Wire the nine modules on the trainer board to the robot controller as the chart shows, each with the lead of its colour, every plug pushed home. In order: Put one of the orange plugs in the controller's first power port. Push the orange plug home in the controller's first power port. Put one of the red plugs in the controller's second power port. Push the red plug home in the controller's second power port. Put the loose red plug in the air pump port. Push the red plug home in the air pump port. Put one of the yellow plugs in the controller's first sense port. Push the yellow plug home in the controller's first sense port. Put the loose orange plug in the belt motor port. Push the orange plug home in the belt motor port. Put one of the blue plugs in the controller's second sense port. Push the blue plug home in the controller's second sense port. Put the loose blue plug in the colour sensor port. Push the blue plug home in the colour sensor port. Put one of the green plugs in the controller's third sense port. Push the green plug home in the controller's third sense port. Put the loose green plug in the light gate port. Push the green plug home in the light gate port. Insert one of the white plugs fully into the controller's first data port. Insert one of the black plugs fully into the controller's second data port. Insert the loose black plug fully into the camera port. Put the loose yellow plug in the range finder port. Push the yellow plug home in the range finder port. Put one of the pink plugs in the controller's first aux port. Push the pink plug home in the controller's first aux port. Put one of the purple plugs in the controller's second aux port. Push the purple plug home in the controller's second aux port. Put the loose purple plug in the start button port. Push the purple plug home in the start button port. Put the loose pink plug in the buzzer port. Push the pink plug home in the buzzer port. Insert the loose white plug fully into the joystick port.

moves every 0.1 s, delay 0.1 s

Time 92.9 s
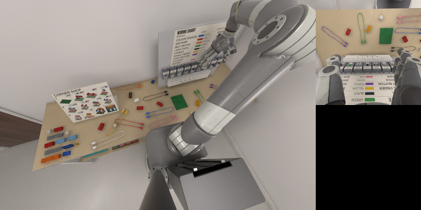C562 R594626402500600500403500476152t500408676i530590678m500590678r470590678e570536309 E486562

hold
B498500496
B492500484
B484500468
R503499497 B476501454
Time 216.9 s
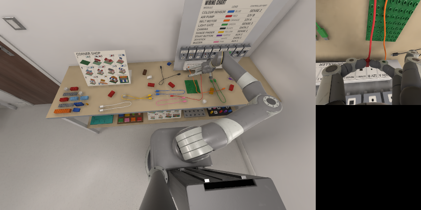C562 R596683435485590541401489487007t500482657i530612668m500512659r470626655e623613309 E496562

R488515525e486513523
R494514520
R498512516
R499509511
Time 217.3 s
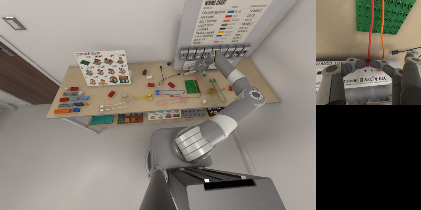C562 R589689446483590540402488485007t500482657i530612668m500512659r470626655e617619320 E496562

R500505507
R500502503
hold
hold
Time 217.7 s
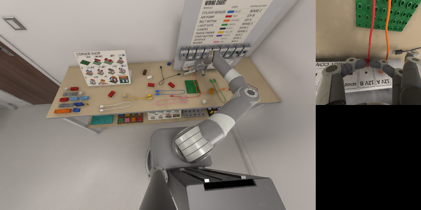C562 R589692449483590541402488485007t500482657i530612668m500512659r470626655e614621324 E496562

hold
R500496503
R501492507
R500492508
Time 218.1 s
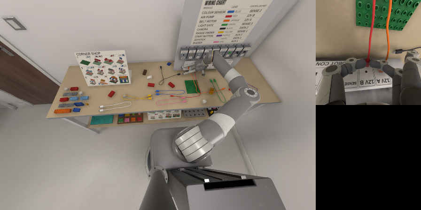C562 R589691450483590541402488485007t500482657i530612668m500512659r470626655e614620324 E496562

R499494507
R500497505
R500499503
hold
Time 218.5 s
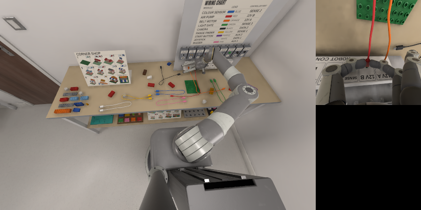C562 R589689453483590541402488485007t500482657i530612668m500512659r470626655e612619327 E496562

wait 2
R499500501
R499500502500500501500
R500500502
R501499502
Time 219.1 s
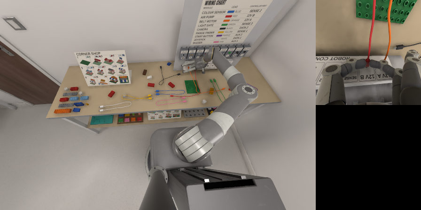C562 R589689453482590541402488485007t500482657i530612668m500512659r470626655e612619327 E496562

R499500502
R498500502
R499500502
R500500502
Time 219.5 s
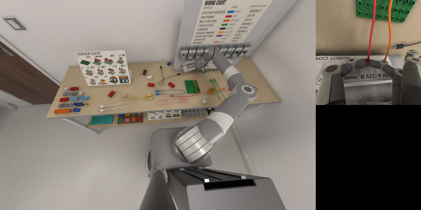C562 R588689454482590541402487485007t500482657i530612668m500512659r470626655e611619328 E496562

R499501505
R498502507
R498502506
hold
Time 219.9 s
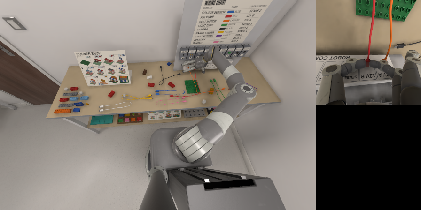C562 R588689455482590541402487485007t500482657i530612668m500512659r470626655e610619329 E496562

hold
hold
R499499502
hold
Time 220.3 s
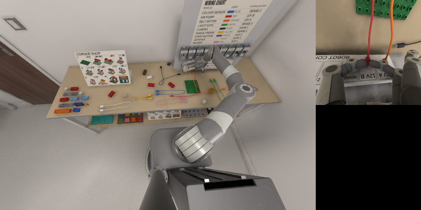C562 R588689456482590541402487485006t500482657i530612668m500512659r470626655e610619330 E496562

R499498501
R499497501
R499498502
R499499503
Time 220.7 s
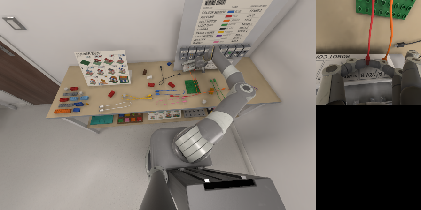C562 R588689456482590541402487485006t500483657i530612668m500512659r470626655e610619330 E496562

hold
R498500503
R498501503e498504502
R498501503e498504502
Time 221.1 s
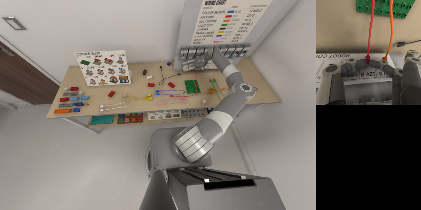C562 R588688456482590541402487485006t500483657i530612668m500512659r470626655e609618330 E496562

Re498503503
hold
hold
hold
